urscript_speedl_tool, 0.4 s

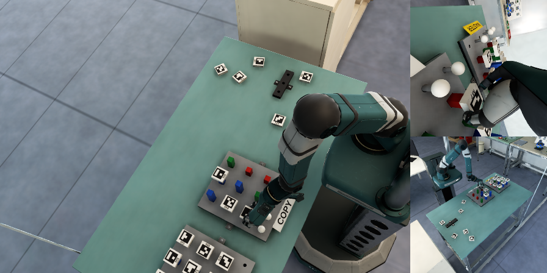R -33 1244 327, -44 86 25, -51 -1 -86, 27, tips 15 18 124, 15 74 125, 6 45 63. Base. Camera 1322, -13 88 45, 99 15 0

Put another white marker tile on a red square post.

speedl(in_tool([0.013, 0.000, 0.021, 0.00, 0.00, 0.01]), a=5)
rq_move(225)
set_thumb([0.000, 0.000, 0.000])
set_index([0.000, 0.000, 0.000])
set_middle([0.000, 0.000, 0.000])
set_base([0.000, 0.000, 0.000])
